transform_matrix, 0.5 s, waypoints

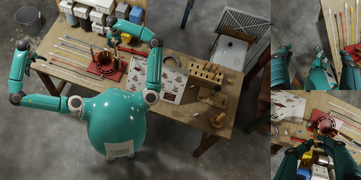R 470 -55 307, -1 -1 -100, 10 99 -1, 6, tips 0 -12 145, 12 10 147, -12 11 146. L 361 469 315, 1 0 -100, 64 -77 1, 126, tips 0 75 145, 12 -74 147, -12 -74 147. Base. Camera -593 0 1771, 43 -9 -90, -15 -99 3
right matrix: -0.995 0.101 -0.013 0.470 0.101 0.995 -0.012 -0.055 0.012 -0.014 -1.000 0.307; gripper: 0.006; thumb: 0.000 -0.012 0.145; index: 0.012 0.010 0.147; middle: -0.012 0.011 0.146
left matrix: 0.766 0.643 0.013 0.361 0.643 -0.766 -0.001 0.469 0.009 0.008 -1.000 0.315; gripper: 0.126; thumb: 0.000 0.075 0.145; index: 0.012 -0.074 0.147; middle: -0.012 -0.074 0.147
base: 0.000 0.000 0.000

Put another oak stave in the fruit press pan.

right matrix: -1.000 0.012 -0.005 0.475 0.012 1.000 -0.012 0.068 0.005 -0.012 -1.000 0.230; gripper: 0.000; thumb: 0.000 0.016 0.129; index: 0.012 -0.013 0.135; middle: -0.012 -0.010 0.136
left matrix: 0.766 0.643 0.013 0.361 0.643 -0.766 -0.002 0.469 0.009 0.010 -1.000 0.315
